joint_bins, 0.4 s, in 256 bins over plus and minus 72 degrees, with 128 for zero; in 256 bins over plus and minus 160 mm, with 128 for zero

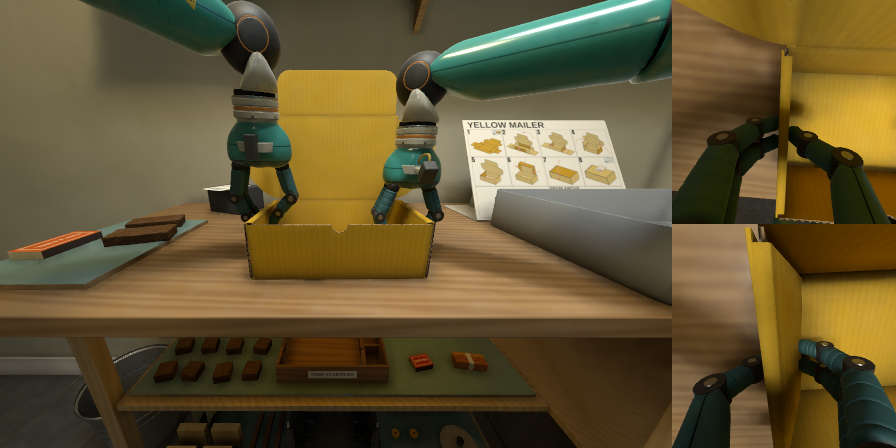R joints 98 48 -72 84 88 -86 -34, 561 -119 32, 2 1 -100, -2 100 1, 23, tips 0 -18 143, 12 22 146, -12 22 146. L joints 118 52 -96 93 -85 72 -25, 555 115 68, 15 5 -99, 0 -100 -5, 4, tips 0 11 144, 12 -10 145, -12 -10 146. Torso joints 428. Base. Head 0 17. Camera 195 0 168, 96 0 -29, 0 -100 0

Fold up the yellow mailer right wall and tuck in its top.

128 128 128 128 128 128 128 14 128 132 127 128 125 126 128 125 127 129 129 129 128 129 129 128 26 128 139 131 128 116 131 128 118 131 128 128 128 128 128 128
